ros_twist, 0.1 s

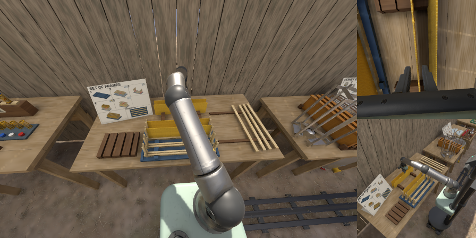R 712 81 151, -1 0 -100, 100 0 -1, 22. Base. Camera 10 145 761, 64 -4 -77, -6 -100 0

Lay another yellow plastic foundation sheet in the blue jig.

twist: {linear: {x: 0.004, y: 0.003, z: -0.024}, angular: {x: 0.00, y: 0.00, z: 0.00}}
gripper: {position: 0.022}
cmd_vel: {linear: {x: 0.000, y: 0.000}, angular: {z: 0.00}}
